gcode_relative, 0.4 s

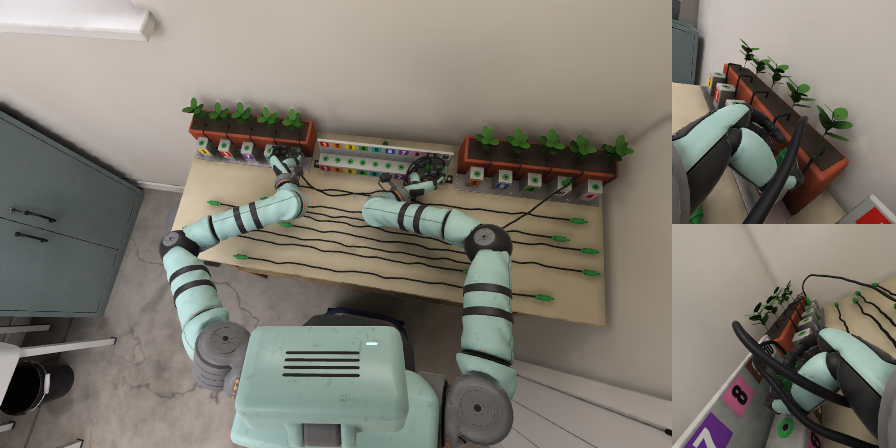R 630 -130 75, 96 -15 -22, -14 -99 3, 10, tips 14 23 91, 14 56 92, 6 36 62. L 627 261 89, 89 -25 -37, -26 -96 1, 10, tips 14 -23 91, 14 -56 92, 5 -36 62. Base. Camera 195 -36 940, 25 15 -96, 18 -98 -10

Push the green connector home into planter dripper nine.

T1 G91 G1 X-28.5 Y8.5 Z0.1 A-0.1 B0.1 C7.2 S10.7
T2 G91 G1 X-28.3 Y5.9 Z0.0 A0.0 B-0.3 C-6.8 S10.5
